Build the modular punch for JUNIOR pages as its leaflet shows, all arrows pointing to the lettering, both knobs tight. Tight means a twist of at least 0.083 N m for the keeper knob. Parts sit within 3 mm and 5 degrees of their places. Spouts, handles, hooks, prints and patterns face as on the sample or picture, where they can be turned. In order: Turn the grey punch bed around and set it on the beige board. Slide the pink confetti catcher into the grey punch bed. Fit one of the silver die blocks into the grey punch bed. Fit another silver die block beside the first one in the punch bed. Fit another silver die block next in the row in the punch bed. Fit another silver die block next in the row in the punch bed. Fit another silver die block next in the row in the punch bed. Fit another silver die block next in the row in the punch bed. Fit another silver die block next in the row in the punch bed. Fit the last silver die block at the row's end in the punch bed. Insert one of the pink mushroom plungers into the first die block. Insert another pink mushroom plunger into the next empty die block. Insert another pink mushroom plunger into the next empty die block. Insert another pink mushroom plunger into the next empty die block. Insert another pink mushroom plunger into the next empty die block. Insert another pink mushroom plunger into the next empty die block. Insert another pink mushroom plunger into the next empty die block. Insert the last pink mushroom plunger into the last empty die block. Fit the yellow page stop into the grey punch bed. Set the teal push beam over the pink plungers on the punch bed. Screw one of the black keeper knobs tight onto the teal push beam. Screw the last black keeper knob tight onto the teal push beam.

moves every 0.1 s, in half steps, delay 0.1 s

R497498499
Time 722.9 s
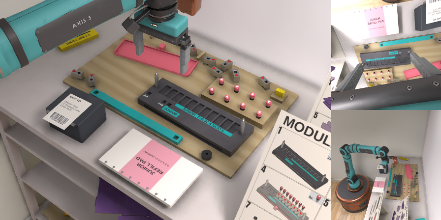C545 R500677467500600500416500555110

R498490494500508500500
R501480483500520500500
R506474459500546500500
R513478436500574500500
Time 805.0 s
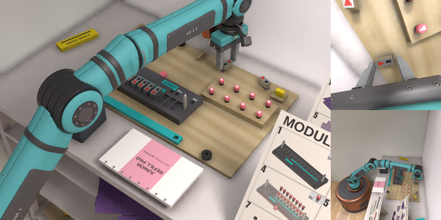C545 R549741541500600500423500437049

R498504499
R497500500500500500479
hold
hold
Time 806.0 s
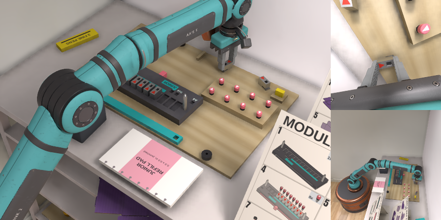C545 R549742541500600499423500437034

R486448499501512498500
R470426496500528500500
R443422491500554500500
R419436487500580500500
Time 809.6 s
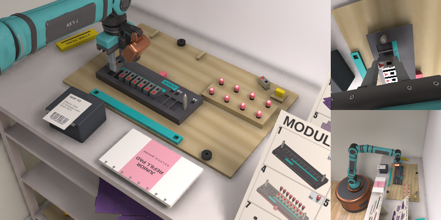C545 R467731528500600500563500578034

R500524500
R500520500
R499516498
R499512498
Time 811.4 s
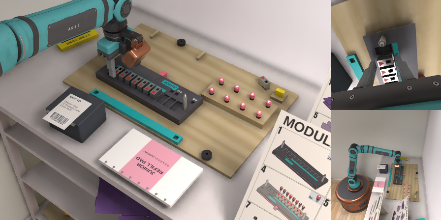C545 R467735528500600500563500577046

R532464495499490498503
R563478493499480496500
R595490490498470494500
R627496488497460492500
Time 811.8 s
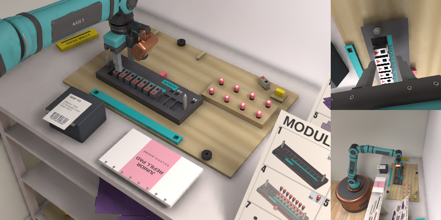C545 R474729527501600499556500583049

R645498485496454493500
R654498485496452493500
R656498485498450490500
R656498485498450490500
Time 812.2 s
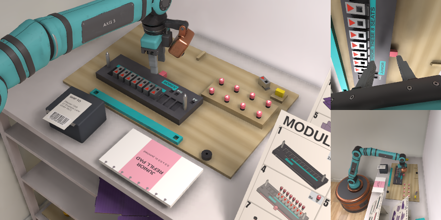C545 R500729525505600498531500595049

R656498486499450490500
R658498486500450490500
R658498487501450490500
R658496487501450488500
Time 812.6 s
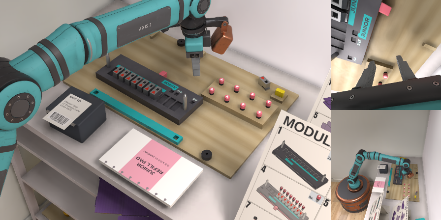C545 R525729523510599499504500600049

R657496488502452488500
R654496489503452488500
R647498489502454490500
R624506492502460492500
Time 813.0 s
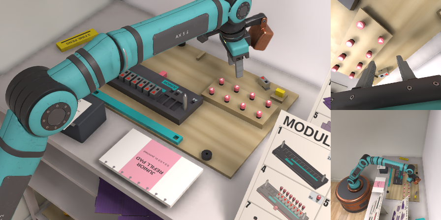C545 R557729521516599505470500595049

R598514494503468492500
R562520496502478494500
R532520498
R512514499501496498500
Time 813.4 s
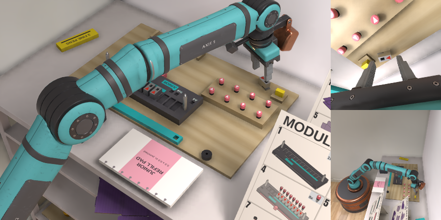C545 R574733520518598510453500588049

R501504498
hold
hold
hold
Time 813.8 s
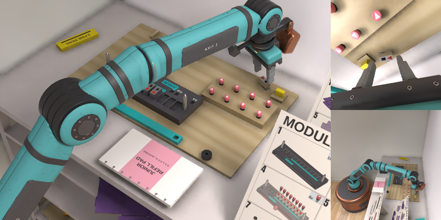C545 R575734520518598510452500588049

hold
hold
R497496501
R495494502
hold
hold
R498496499
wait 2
R498504499
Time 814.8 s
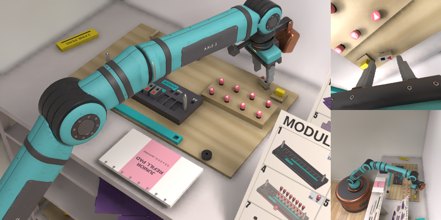C545 R575734520518598510452500588049

R501510498
R504520500
R504526502
R503528504
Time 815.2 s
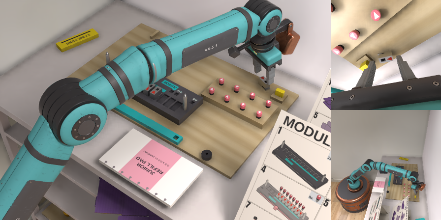C545 R575736520518598510452500588049

R501526503
R502518501
R502512501
hold
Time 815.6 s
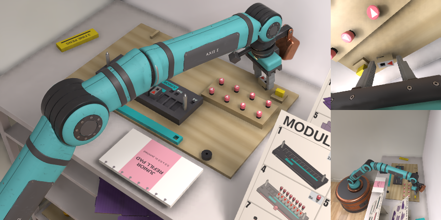C545 R576741520518598510452500588049

R498500499500498500479
hold
hold
hold
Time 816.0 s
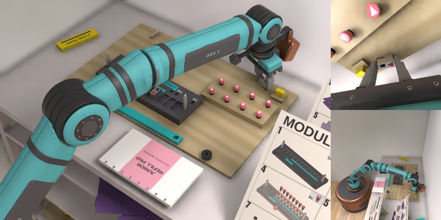C545 R576742520518598510451500587034

R497496501
R497494501500500500492
R497492501
R498484499
R496472500
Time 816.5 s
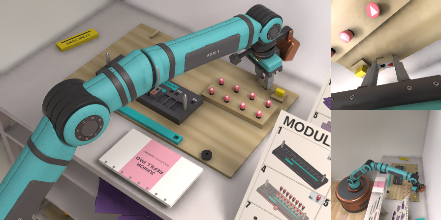C545 R576742521518598510451500587034

R484448500501494498500
R469426503501486498500
R440422505500472500500
R410436509500458500500
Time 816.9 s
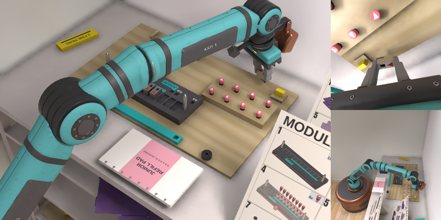C545 R573733521518598511447500585034

R381462512500444500500
R361478516500434500500
R351490517500428500500
R347496516501426502500
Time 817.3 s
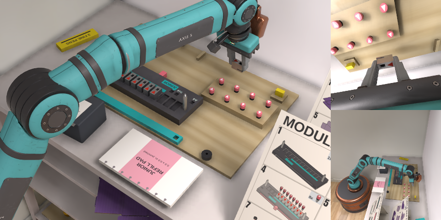C545 R556727523514598516424500565034

R346498516501426502500
R346496515501426502500
R346496517501426502500
R347496515500426502500
